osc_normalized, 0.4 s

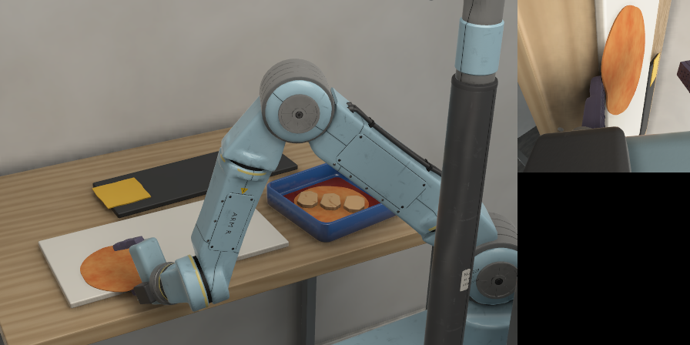R 410 455 16, 82 27 -50, 48 15 86, 72. Camera -763 842 888, 78 -41 -47, -47 -88 -1

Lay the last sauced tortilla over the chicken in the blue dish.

[0.069, -0.002, 0.079, 0.000, 0.000, 0.000, 0.11]
